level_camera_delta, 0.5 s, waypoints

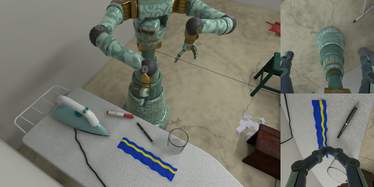R 14 618 416, -10 87 -49, 44 48 76, 0, tips 0 -5 97, 0 3 97. L 219 574 672, 0 100 0, -97 0 -26, 83, tips 0 50 96, 0 -49 97. Camera 1653, 0 78 63, 100 -1 0

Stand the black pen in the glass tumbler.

R490581505524536452531t500483500i500518500 L500500500500500500500
